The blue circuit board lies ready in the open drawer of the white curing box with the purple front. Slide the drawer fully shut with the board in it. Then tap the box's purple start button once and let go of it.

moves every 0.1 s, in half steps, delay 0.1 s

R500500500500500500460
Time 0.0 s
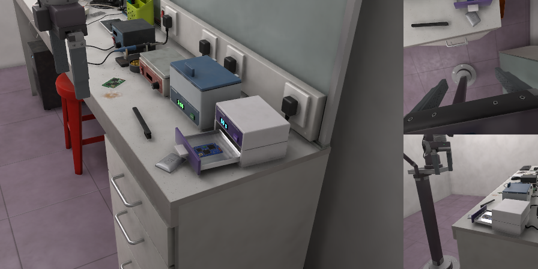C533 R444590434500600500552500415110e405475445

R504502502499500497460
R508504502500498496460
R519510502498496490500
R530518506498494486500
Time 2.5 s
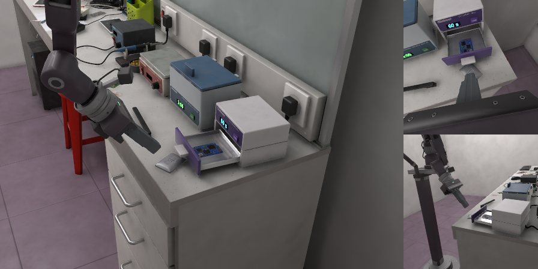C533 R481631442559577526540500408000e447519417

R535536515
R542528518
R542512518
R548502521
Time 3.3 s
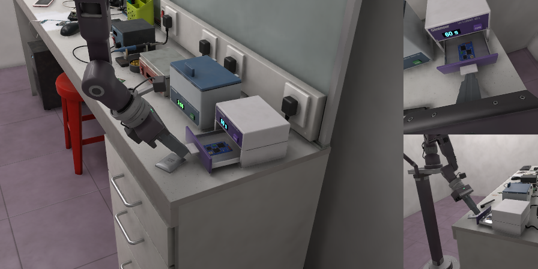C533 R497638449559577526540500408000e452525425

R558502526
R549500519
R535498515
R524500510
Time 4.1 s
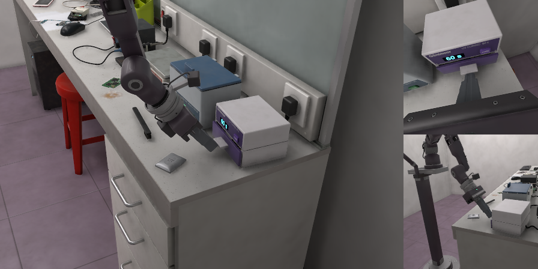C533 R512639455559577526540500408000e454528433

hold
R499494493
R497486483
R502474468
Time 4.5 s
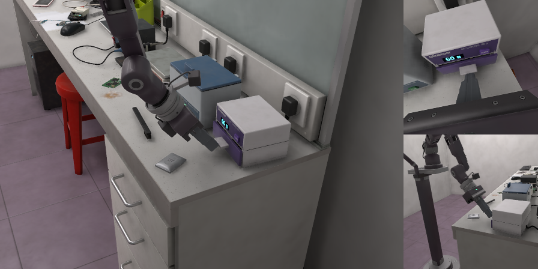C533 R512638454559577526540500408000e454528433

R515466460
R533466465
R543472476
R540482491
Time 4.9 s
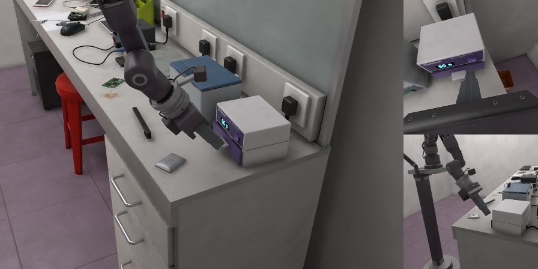C533 R516632448559577526540500408000e452524427

R530492503
R521498508
R516500508
R511500505
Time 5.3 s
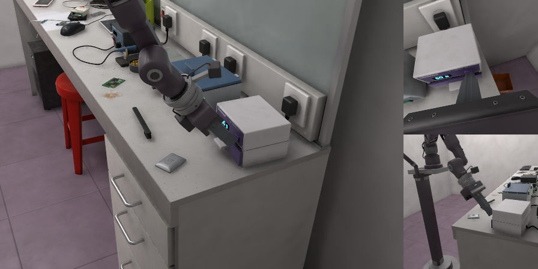C533 R522630448559577526540500408000e452524427

R504500502
R487500494
R473500487
R476500490
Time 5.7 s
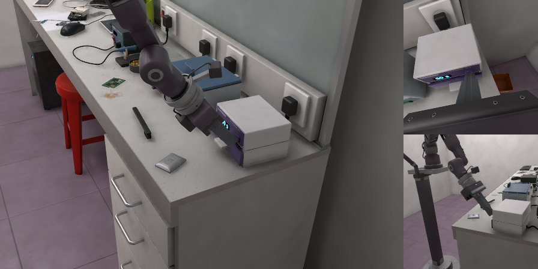C533 R522630448559577526540500408000e452524427

R488500497
hold
hold
hold
R491500496500500500540
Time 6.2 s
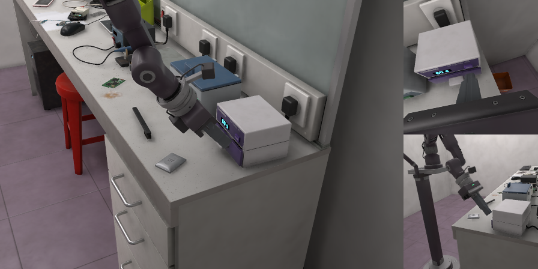C533 R519630447559577526540500408000e451523426

R478498491500500500540
R458490486500500500540
R441484485500500500540
R431474486500500500540
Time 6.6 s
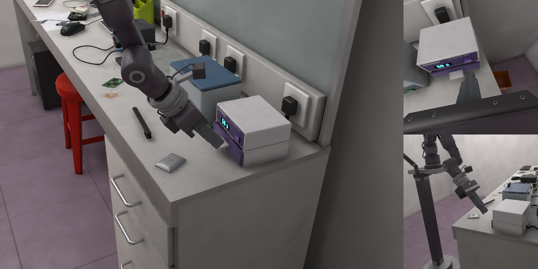C533 R513629445559576526540500408006e450521424

R434472490500500500540
R449474495499500502540
R468482498499500502540
R484492501500500500532
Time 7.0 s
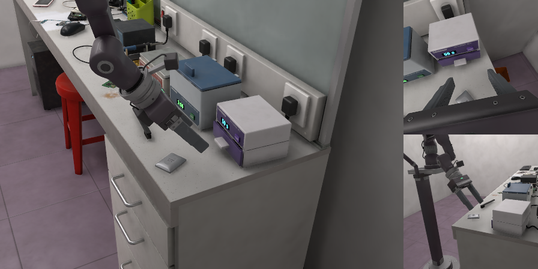C533 R501624443559577525539500408088e445513422

R493498501502500501500
hold
hold
hold
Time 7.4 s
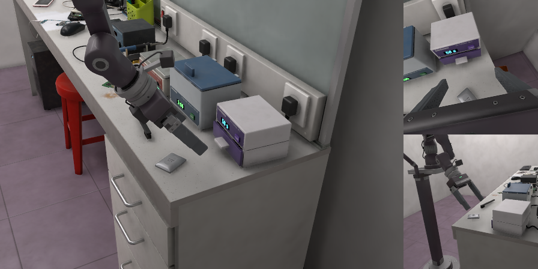C533 R500623443559577526539501408110e444512421

hold
hold
hold
hold
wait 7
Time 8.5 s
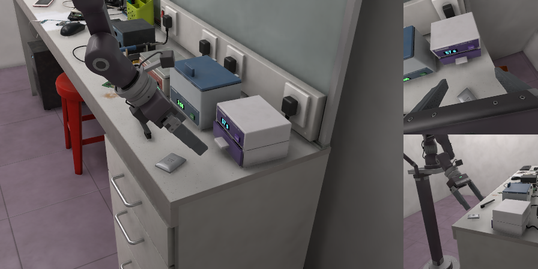C533 R500623443559577526539501408110e444512421

hold
hold
hold
hold
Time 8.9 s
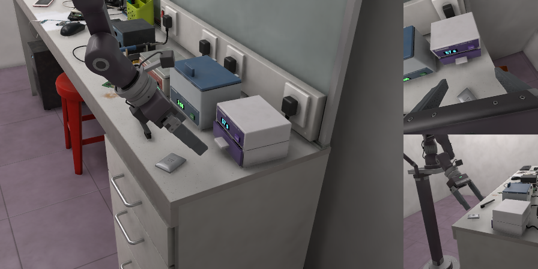C533 R500623443559577526539501408110e444512421

done
